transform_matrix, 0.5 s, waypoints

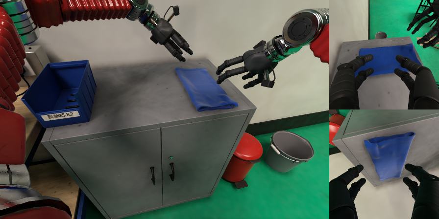R 658 105 1007, 26 51 -82, -62 74 26, 94, tips 18 -55 147, 18 55 146, -18 54 147, -18 -55 147. L 680 312 1053, 45 -60 -67, -80 -60 0, 50, tips 18 34 147, 18 -33 147, -18 -33 146, -18 33 147. Camera 120 45 1294, 63 40 -66, 54 -84 0
right matrix: -0.736 -0.625 0.261 0.658 -0.445 0.737 0.509 0.105 -0.510 0.259 -0.820 1.007; gripper: 0.094; thumb: 0.018 -0.055 0.147; index: 0.018 0.055 0.146; middle: -0.018 0.054 0.147; ring: -0.018 -0.055 0.147
left matrix: 0.398 -0.801 0.447 0.680 -0.534 -0.598 -0.597 0.312 0.746 -0.002 -0.666 1.053; gripper: 0.050; thumb: 0.018 0.034 0.147; index: 0.018 -0.033 0.147; middle: -0.018 -0.033 0.146; ring: -0.018 0.033 0.147

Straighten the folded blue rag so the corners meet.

right matrix: -0.770 -0.514 0.377 0.642 -0.359 0.838 0.411 0.111 -0.527 0.181 -0.830 0.984; gripper: 0.080; thumb: 0.018 -0.048 0.147; index: 0.018 0.046 0.147; middle: -0.018 0.046 0.147; ring: -0.018 -0.046 0.147
left index: 0.018 -0.034 0.147; ring: -0.018 0.034 0.147
